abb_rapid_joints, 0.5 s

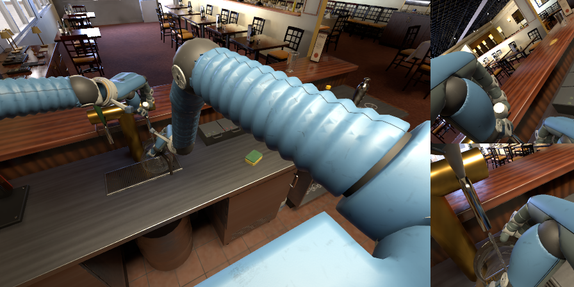R joints 99 -13 -4 75 6 33 65, 924 -115 166, 46 56 -69, 77 -64 0, 96, tips 27 12 198, 36 133 200, 7 135 200, -22 134 194. L joints 98 15 68 77 -137 -21 63, 896 -111 411, 37 -24 -90, -68 59 -44, 17, tips 27 -51 198, 37 -94 199, 7 -95 199, -22 -89 194. Torso joints 577. Camera 104 -38 849, 67 -34 -66, -45 -89 0
T_ROB_R: MoveAbsJ [99.2,-12.7,-4.3,74.9,5.8,32.6,64.8], vmax, fine, tool0;
T_ROB_R: g_MoveTo 96.4;
T_ROB_R: Set_thumb [27.0,11.6,198.0];
T_ROB_R: Set_index [36.2,133.0,199.9];
T_ROB_R: Set_middle [6.7,134.8,199.6];
T_ROB_R: Set_ring [-22.0,134.2,193.9];
T_ROB_L: MoveAbsJ [98.3,15.3,68.0,76.6,-136.6,-21.0,62.9], vmax, fine, tool0;
T_ROB_L: g_MoveTo 17.3;
T_ROB_L: Set_thumb [27.1,-50.9,197.9];
T_ROB_L: Set_index [36.8,-93.7,199.4];
T_ROB_L: Set_middle [6.6,-94.5,198.5];
T_ROB_L: Set_ring [-21.8,-88.7,193.8];
Set_torso [577.5];

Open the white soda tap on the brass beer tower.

T_ROB_R: MoveAbsJ [99.3,-12.6,-4.2,75.0,5.7,32.5,64.9], vmax, fine, tool0;
T_ROB_R: g_MoveTo 81.3;
T_ROB_R: Set_thumb [29.0,21.5,197.9];
T_ROB_R: Set_index [36.5,127.4,199.8];
T_ROB_R: Set_middle [6.3,132.0,199.2];
T_ROB_R: Set_ring [-21.7,133.4,193.8];
T_ROB_L: MoveAbsJ [98.8,15.1,67.3,76.5,-135.2,-20.7,62.6], vmax, fine, tool0;
T_ROB_L: g_MoveTo 2.2;
T_ROB_L: Set_thumb [27.1,-59.9,195.9];
T_ROB_L: Set_index [37.2,-89.0,198.1];
T_ROB_L: Set_middle [7.1,-92.3,198.7];
T_ROB_L: Set_ring [-21.8,-89.4,193.8];
